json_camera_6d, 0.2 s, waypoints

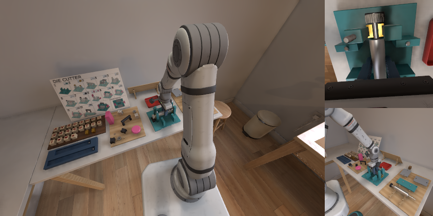R 15 31 776, -1 66 75, -43 -68 60, 29. Base. Camera 657, 0 -66 -75
{"arm": {"position": [0.015, 0.031, 0.776], "rotation": [-0.904, 0.314, -0.291, -0.428, -0.678, 0.598], "gripper": 0.029}, "base": [0.000, 0.000, 0.000]}

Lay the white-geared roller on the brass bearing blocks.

{"arm": {"position": [0.015, 0.031, 0.776], "rotation": [-0.904, 0.309, -0.296, -0.428, -0.678, 0.598], "gripper": 0.044}, "base": [0.000, 0.000, 0.000]}
